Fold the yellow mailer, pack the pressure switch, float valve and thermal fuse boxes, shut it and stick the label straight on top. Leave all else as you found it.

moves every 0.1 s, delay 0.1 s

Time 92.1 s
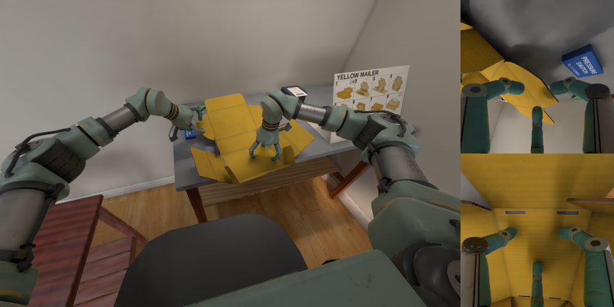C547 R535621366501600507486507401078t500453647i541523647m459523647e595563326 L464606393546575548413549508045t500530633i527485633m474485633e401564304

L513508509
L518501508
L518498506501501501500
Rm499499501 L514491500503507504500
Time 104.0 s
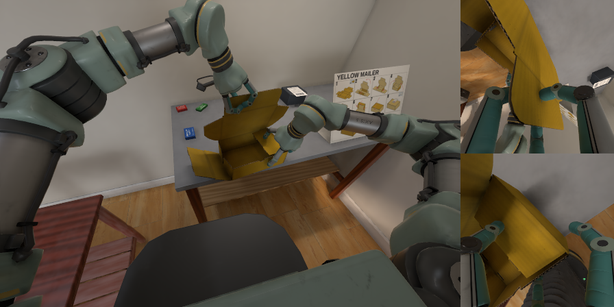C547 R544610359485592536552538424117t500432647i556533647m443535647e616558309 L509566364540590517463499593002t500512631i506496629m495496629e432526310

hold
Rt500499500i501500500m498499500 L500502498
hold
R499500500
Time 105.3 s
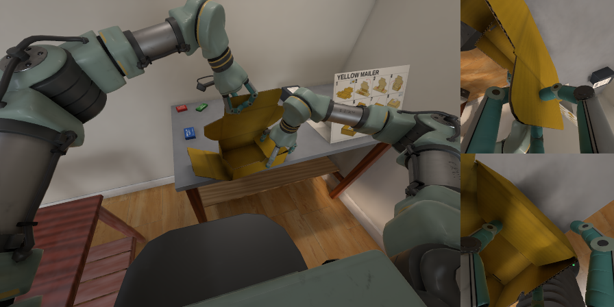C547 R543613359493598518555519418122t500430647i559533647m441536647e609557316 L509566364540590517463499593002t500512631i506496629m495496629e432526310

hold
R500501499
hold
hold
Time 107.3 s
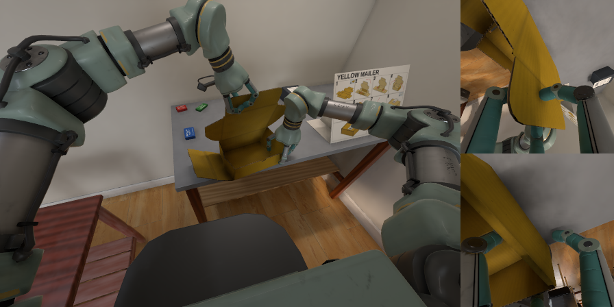C547 R552619361498600502580502441049t500457647i521512644m475515645e608555316 L510566364541590517463499593001t500512631i506496630m495496629e432525310

R508500506503478499500t500510497i502501499m501499498 Li482511482
R506500506502478499500t500499500i511506503m492504502
R506500506502478499500t500502496i511506499m492504498
R504500506502479499500t500493502i517510504m485509503
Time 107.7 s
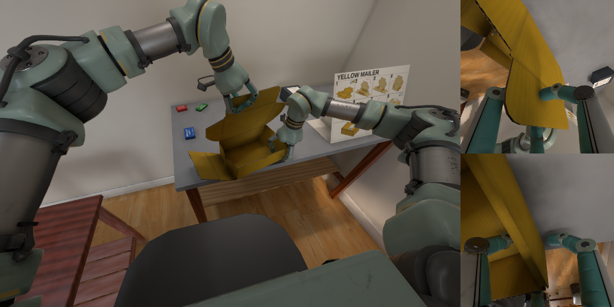C547 R554619363498600504592503462050t500460645i524514643m474515644e609554316 L510566364540590517463499593001t500512631i506496630m495496629e432525310

R502500506503479499500t500493502i514509503m487508503
R501500505503478499500t500487503i515509503m485509503
R499500504502478500500t500495501i505503501m495503501
R499500503502478499500t500496501i503502500m497502500
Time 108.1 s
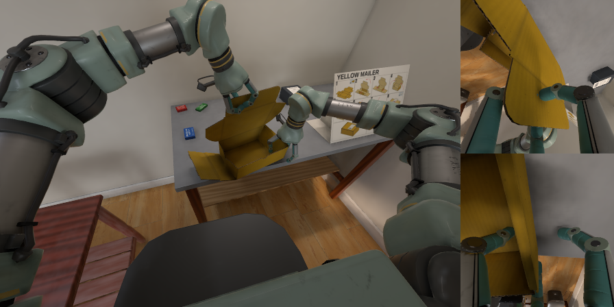C547 R555619365497600506599503490084t500448647i542524646m458524646e609554315 L510566364540590517463499593001t500512631i506496630m495496629e432525310

R498499503502478499500t500499500i499499500m501499500
R497500502503477499500t500509499i489493499m511493499
R496500502503477499500t500520497i477487495m523487495
R496500501503478499500t500529494i468481489m532481489
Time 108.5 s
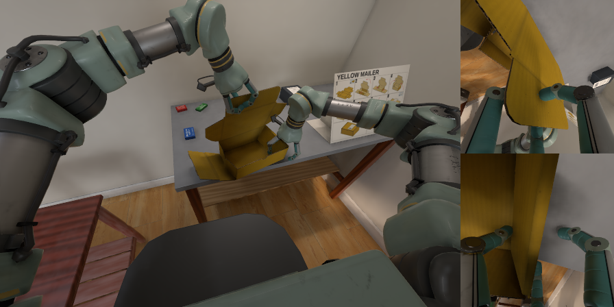C547 R554620367497600508599502514074t500450647i537521646m463521646e609553316 L510566364540590517463499593001t500512631i506496630m495496629e432525310

R496499500502479498500t500525493i473484488m527484488
R496499499501486499500t500514497i491495495m510494495
R497499499501493499500t500512496i493496487m507495488
R497499499t500508497i502500494m499499493
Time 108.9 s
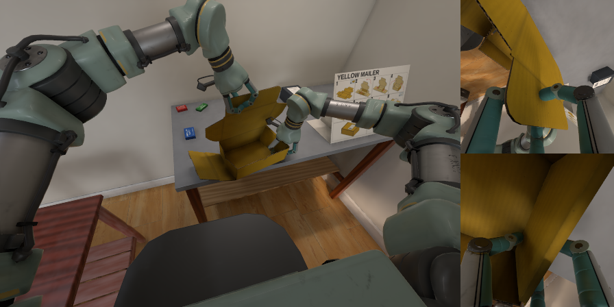C547 R553620367496599509593500536024t500467644i510507636m489508637e608553316 L510566364541590517463499593001t500512631i506496630m495496629e432525310

R497499498t500506495i508504496m493502495
R496498498500500500500t500498493i520509505m480508504
R496497498t500500491i517508502m483506501
R495498498t500497490i513506501m484506501
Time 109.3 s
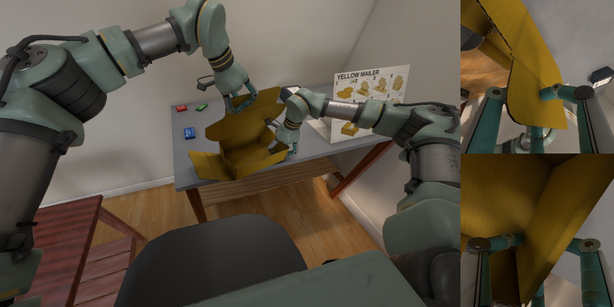C547 R552620367496599510593500537043t500467638i524514634m476514634e608553316 L510566364540590517463499593001t500512631i506496630m495496629e432525310

R495498498t500501493i503501498m496502498
R495499498t500501499i497498499m503498499
R496499498t500507500i489494495m513493495
R496500497t500504502i492496497m509494497
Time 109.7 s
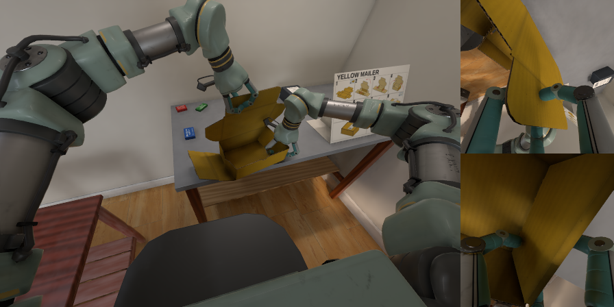C547 R550620367496599510593500537048t500466633i526515632m473517633e607553317 L510566364540590517463499593001t500512631i506496630m495496629e432525310

R496501498i495497498
R496502498t500503499i498498500m503496499
R497504498t500503498i498498500m504495499
R498504499t500504497i497497499m504494498
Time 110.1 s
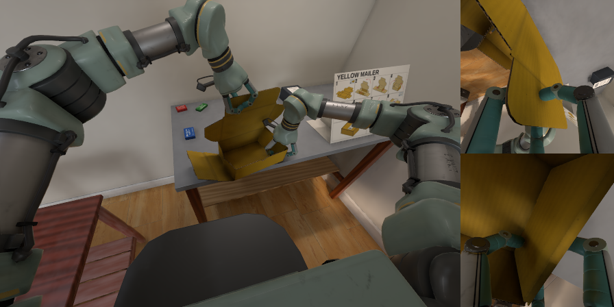C547 R550621366496599510593500537037t500470633i520512630m479515631e607553317 L509566364540590517463499593001t500512631i506496630m495496629e432525310

R499505499t500506497i495495499m506493498
R500505499t500506498i494494498m506492497
R500504499t500506498i494494498m506492497
R500504499t500507498i494493497m507492497
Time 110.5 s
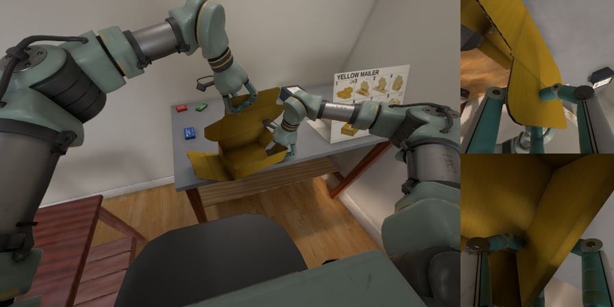C547 R550622367496599510593500537030t500473631i516511630m483513631e607554317 L509566364540590517463499593001t500512631i506496630m495496629e432526310

R501504499i494493496m506492496
Rt500508498i494493496m506491496
Ri493492495m506491495
R501503499
Rt500509498i493491494m507490495
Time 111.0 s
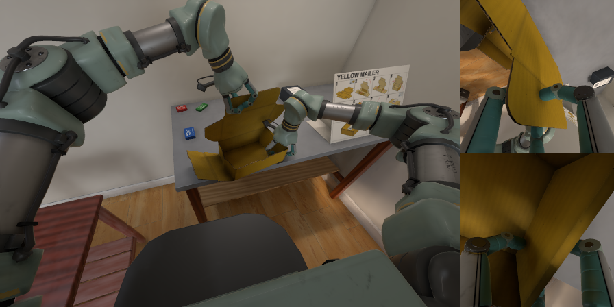C547 R550622367495599510593501537028t500473631i515511630m485513631e607554317 L510566364540590517463499593001t500512631i506496630m495496629e432526310

Rt500510497i493490493m507489494
hold
Rt500511496i492489492m507489493
Rt500512496m508488493
Ri491488491m508488492
Rt500513495
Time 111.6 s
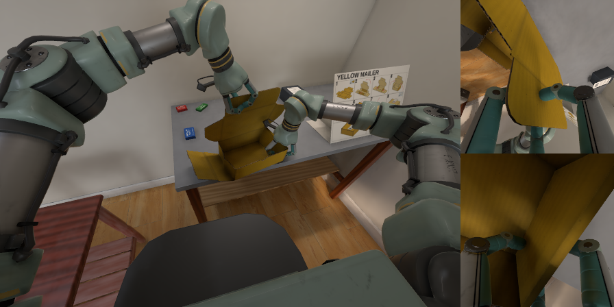C547 R550622367495599510593501537027t500473631i514511630m486512631e607554317 L510566364540590517463499593001t500512631i506496630m495496629e432526310

Rt500514495i490487490m509487491
hold
Rt500515494i490487489m509487490
hold
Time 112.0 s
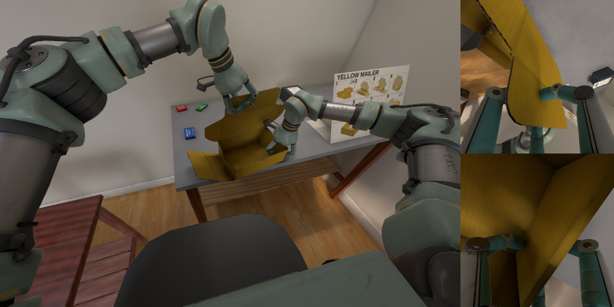C547 R551622367495599510593501537024t500473631i513510630m487511630e608554317 L510566364540590517463499593001t500512631i506496630m495496629e432526310

Rt500515493i490486488m509487490
hold
hold
Rt500517493i486485487m510486490
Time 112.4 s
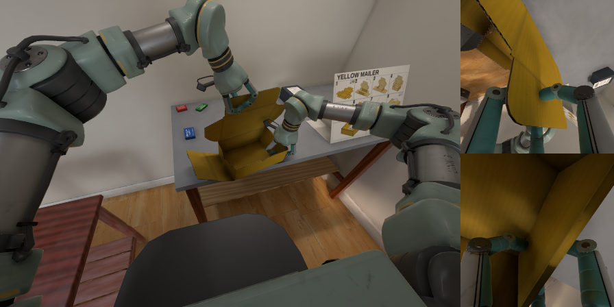C547 R551622367495599510593501537016t500478629i511508628m491508628e607554317 L509566364540590517463499593001t500512631i506496630m495496629e432525310

R498501497
Rt500514496i487488490m509490494
Rt500515494i487487488m510489493
Rt500517492i486486486m512488491 L499501500
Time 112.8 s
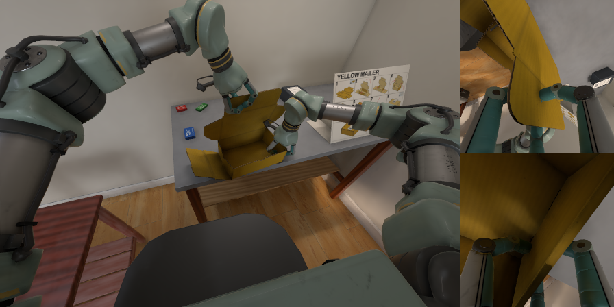C547 R551622367496599510593501537007t500483629i507505627m493505626e607554317 L509566364540590517463499593001t500512631i506496630m495496629e432526310

Rt500517490i486485483m512488489 L497500505
L494498510
L493497513
L492497514
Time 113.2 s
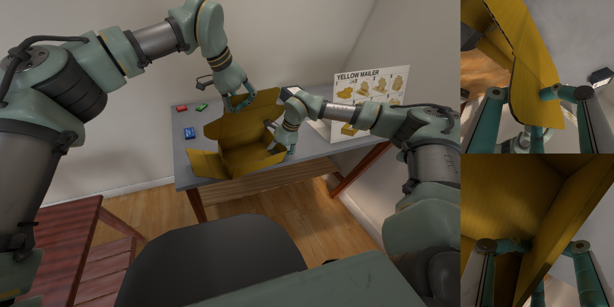C547 R551622367496599510593500537006t500483630i507505628m494505628e607554317 L508566366540590516463500593001t500512631i506496630m495496629e433525310

L492497514
L493497512
Rt500516490i486484482m511488489 Lt500485488
L497499502
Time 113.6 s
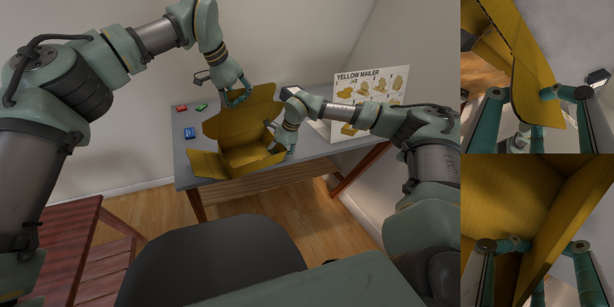C547 R551622367495599510593501537006t500483630i507505628m494505628e607554317 L506565371540590516463500593001t500512631i506496630m495496629e435525310

hold
hold
Rm510488490
hold
L497499498
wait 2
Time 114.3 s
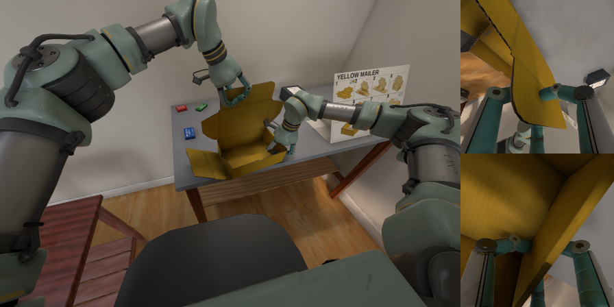C547 R551622367495599510593501537006t500483631i507505628m494505628e607554317 L505564371541590516463500593001t500512631i506497630m495496629e435525310

hold
Rt500516489i486483481m509488491
hold
Rt500513492i487487485m508492494
R500502498t500505497i495494495m503496498
R500498498t500499500i501500500m499500500
R500482498t500498500i502501500m498501500
R499463499t500497500i503502500m497502500
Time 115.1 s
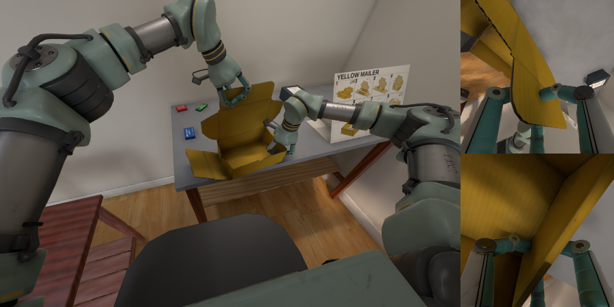C547 R551621366496599509593500537008t500481631i508505629m493505628e607553317 L505564371541590516463500593001t500512631i506496630m495496629e435525310

R496445505t500496500i503502500m496502500 L499500498
R492442510t500494501i509505502m490505502
R485459508497499498500t500496501i509505503m490505503
R480482501493497497500t500499501i508504503m492504503
